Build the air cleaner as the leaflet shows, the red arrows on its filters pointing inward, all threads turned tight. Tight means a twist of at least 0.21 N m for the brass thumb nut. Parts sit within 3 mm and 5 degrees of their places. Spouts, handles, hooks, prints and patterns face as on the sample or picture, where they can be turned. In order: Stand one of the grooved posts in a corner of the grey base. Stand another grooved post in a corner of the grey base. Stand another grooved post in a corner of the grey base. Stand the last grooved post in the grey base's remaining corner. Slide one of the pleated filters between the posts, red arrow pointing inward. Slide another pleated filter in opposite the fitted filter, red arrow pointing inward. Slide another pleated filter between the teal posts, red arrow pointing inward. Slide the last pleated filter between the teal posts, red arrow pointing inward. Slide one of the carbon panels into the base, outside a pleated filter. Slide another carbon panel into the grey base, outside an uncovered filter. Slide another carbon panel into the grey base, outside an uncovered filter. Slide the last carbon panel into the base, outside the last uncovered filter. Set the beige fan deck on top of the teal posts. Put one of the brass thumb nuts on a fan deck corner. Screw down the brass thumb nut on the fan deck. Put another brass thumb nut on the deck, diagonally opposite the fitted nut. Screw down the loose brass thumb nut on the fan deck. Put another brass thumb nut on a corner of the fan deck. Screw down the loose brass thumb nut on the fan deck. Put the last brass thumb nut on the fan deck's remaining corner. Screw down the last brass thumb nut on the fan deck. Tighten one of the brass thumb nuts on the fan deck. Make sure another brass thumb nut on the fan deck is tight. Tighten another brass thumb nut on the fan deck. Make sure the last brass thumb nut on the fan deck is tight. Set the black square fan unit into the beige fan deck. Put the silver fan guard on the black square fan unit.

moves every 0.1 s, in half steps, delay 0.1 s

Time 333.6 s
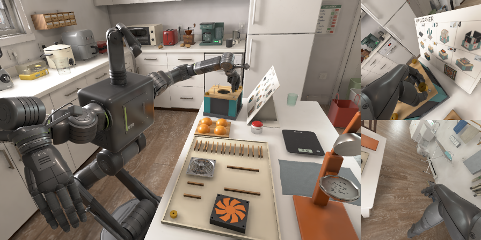C528 R434597338500600500566500425096t515488623i521606624m504606625r487607622l472604602e344568375 L577626571500600500447500415020t515471624i524435625m506436625r490457556l478458551e499600589

Lt500491498i499504499m500503499
hold
hold
L499510497e495498502
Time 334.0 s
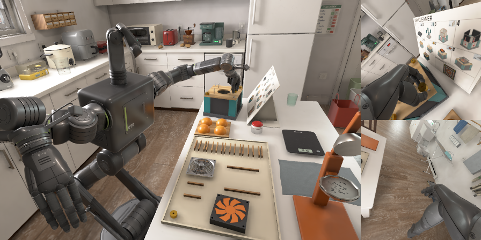C528 R434597338500600500566500425096t515488623i521606624m504606625r487607622l472604602e344568375 L577627571500600500447500415020t515471624i523435625m506436625r490457556l478458551e499600589

L498518499e489494506
L498522499
L500518500
L501510498
